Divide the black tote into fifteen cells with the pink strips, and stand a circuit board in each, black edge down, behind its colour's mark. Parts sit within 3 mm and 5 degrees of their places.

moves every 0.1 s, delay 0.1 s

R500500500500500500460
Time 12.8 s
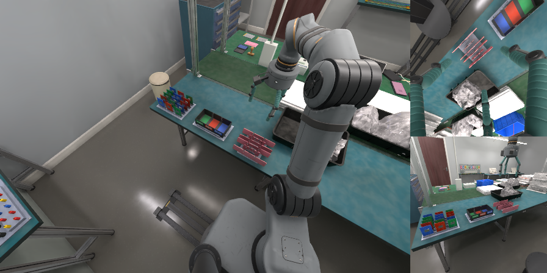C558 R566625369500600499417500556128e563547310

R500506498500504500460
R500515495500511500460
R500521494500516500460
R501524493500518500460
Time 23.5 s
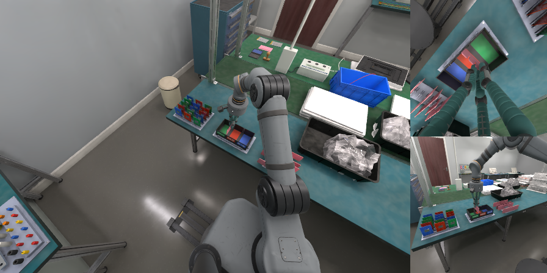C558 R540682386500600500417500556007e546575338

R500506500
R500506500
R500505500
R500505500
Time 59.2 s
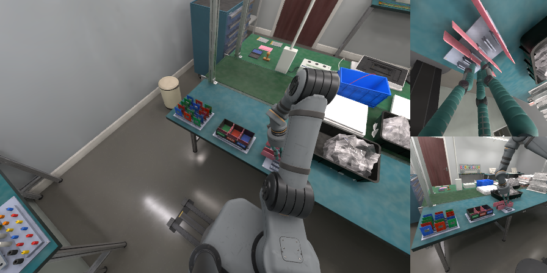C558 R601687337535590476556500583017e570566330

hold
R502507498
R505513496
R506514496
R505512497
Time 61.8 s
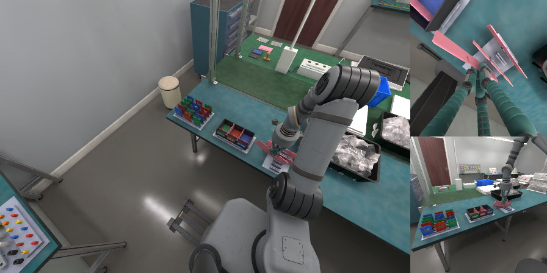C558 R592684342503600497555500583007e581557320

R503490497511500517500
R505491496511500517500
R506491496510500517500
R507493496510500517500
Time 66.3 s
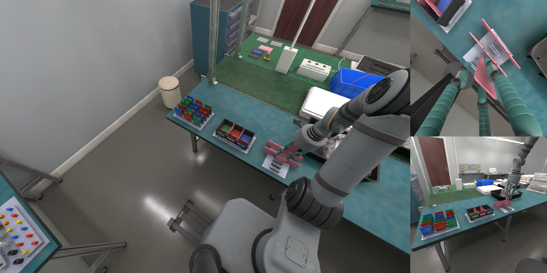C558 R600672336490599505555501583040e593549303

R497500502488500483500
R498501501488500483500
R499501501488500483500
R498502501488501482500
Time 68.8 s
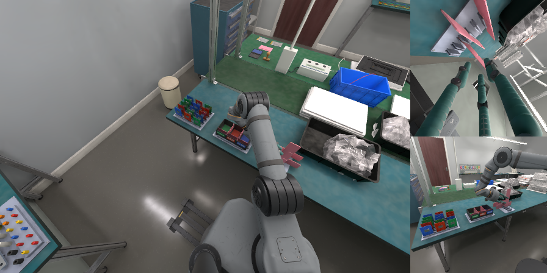C558 R594677340576542450555500583040e542597345

R515507496498500501500
R509504498
R503501499
hold
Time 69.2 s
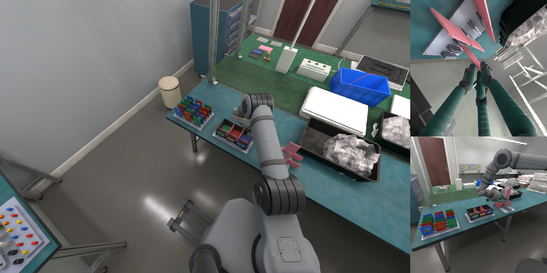C558 R599679339575542449555503583012e546598346

hold
R500487501501500503500
R500474501504500506500
R499469500507500510500
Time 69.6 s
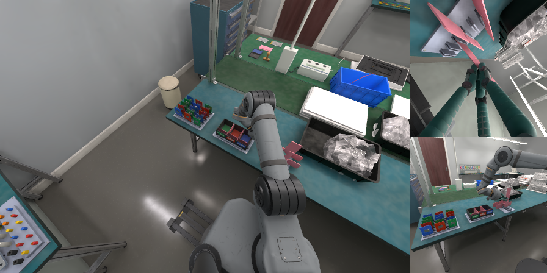C558 R600676339574545449555504583007e547595345

R497471500509500513500
R492475504510501515500
R487478508510501515500
R481483512510501515500
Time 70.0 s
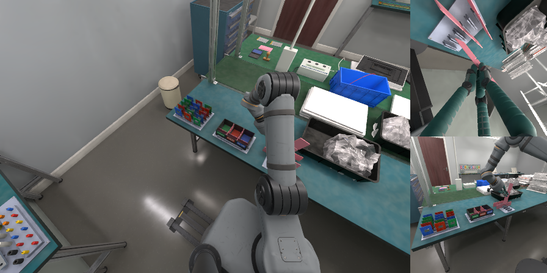C558 R597664340563565457554502584007e551572336

R475489516511501516500
R470496520511501516500
R467501524511501516500
R464505526510501516500
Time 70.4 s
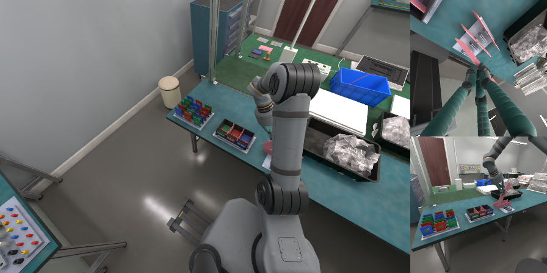C558 R586660348545584469555502584007e553560327

R462506528511500517500
R461507529511500517500
R460507529511500517500
R461509529511501517500
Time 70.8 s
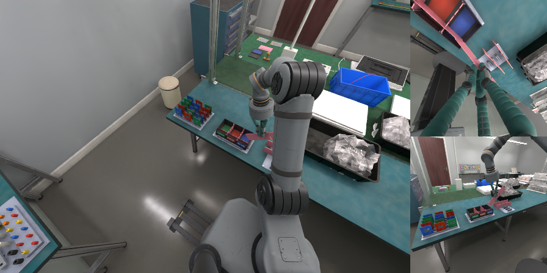C558 R570663359523596482555502584007e553557324

R462510528512501517500
R464512526512500517500
R466513524511500517500
R471515521511500517500
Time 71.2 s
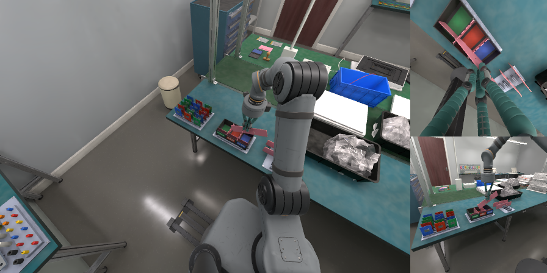C558 R554667371499600499555501584007e554557324

R476516518511500517500
R483518513511500516500
R488520508511501516500
R495518504509501514500
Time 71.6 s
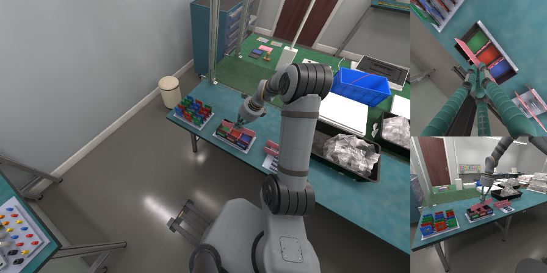C558 R543675378473595516555501583007e561560327

R500514501507500510500
R501508499504500506500
hold
hold
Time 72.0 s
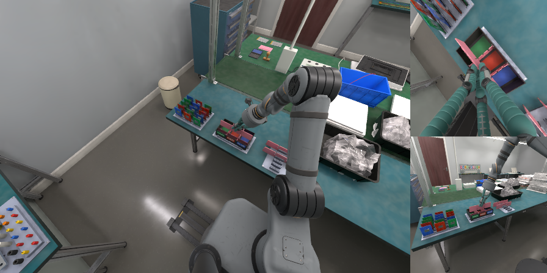C558 R543679379464591523556501583007e567563328

hold
hold
hold
hold
R501507500
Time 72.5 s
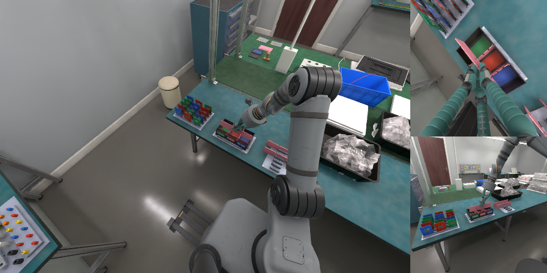C558 R543679378464591523555501583007e567563328

R501514500
R501518501
R500518500
R500518499
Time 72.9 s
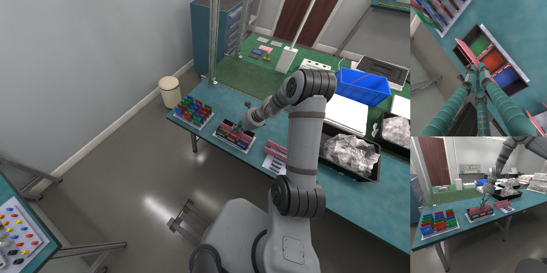C558 R543686378464591522555501583007e568568332

R500517500
R500515500
R500511500
R500506500
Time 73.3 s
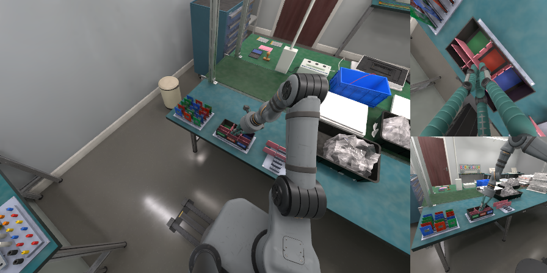C558 R543692378464591523555501583007e568572334

hold
hold
R500501500500500500510
R500501500500500500505
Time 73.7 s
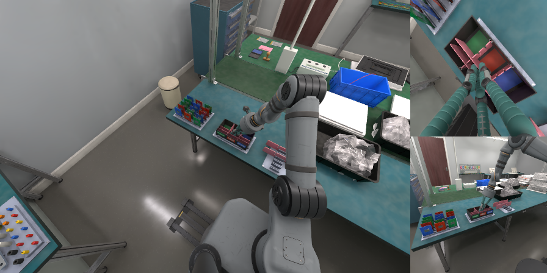C558 R543692379464591523556501583007e568573335

hold
hold
hold
hold
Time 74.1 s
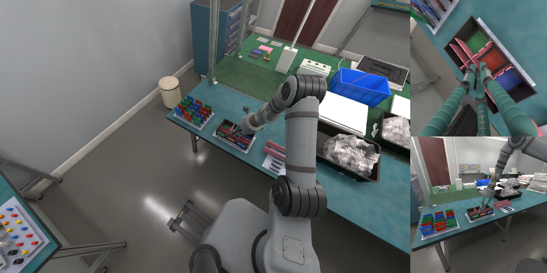C558 R543693378464591523556501583012e568573335

R505488497
R511477493499500499507
R524476485496500495500
R534483478493500490500
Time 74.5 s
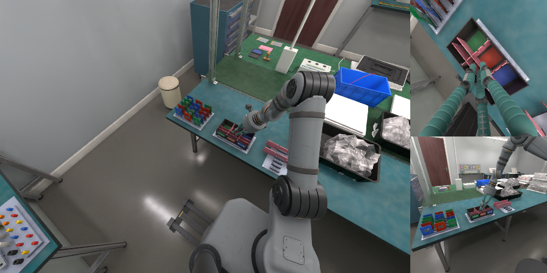C558 R549685375467592521555501583018e570566330

R540493476491500487500
R541501476490500485500
R541504475489500484500
R541504475489500484500
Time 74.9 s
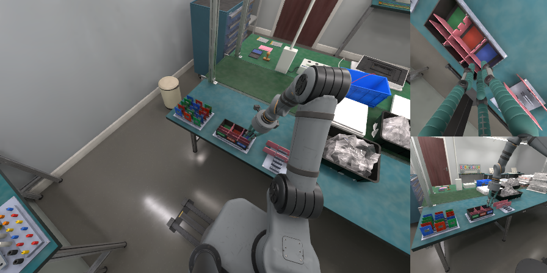C558 R564684366484598510556501583019e571562327

R542503475489500484500
R542503475489500483500
R542502475489500483500
R542502476489500483500
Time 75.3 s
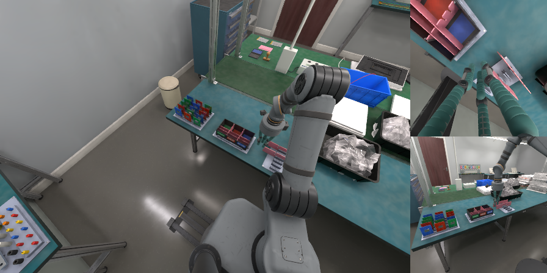C558 R581685356506600495555501583019e570562327

R542502476489500483500
R541503476489500484500
R535504479491500486500
R527506484493500489500
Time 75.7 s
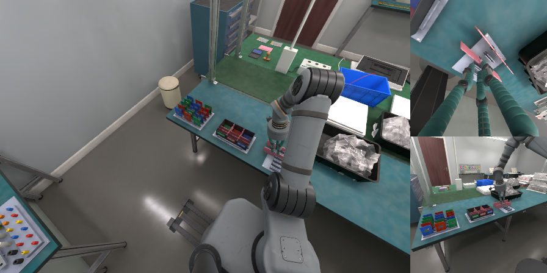C558 R599686346528594480556501583019e571565329

R515505490496500493500
R506502497
hold
hold
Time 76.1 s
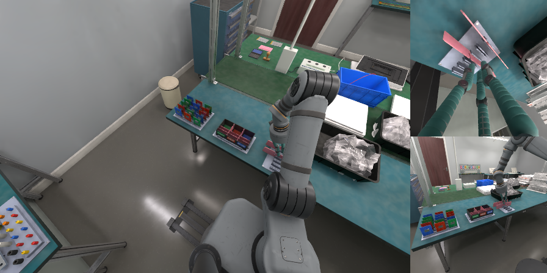C558 R605687342535591476556500583019e572568332

hold
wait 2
R502507498
R505513496
R506514495499500500500
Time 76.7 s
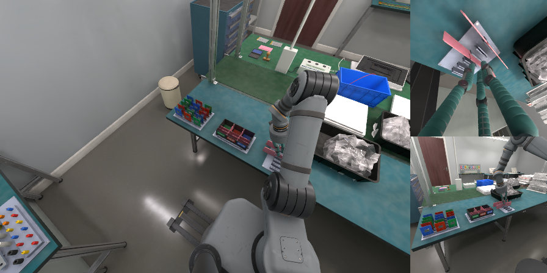C558 R605689342535590476556500583019e573570333

R505511497500500500481
R503508498500500500500
R502505499
R501502500
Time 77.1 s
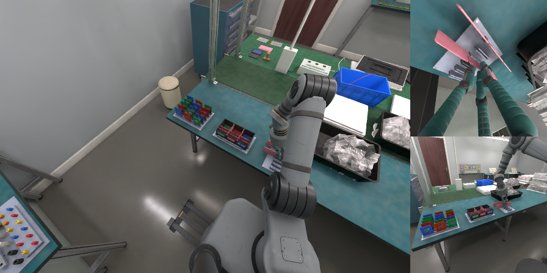C558 R607693341535590476556501583009e575573334

hold
hold
R492496505503500504500
R483490510506500509500
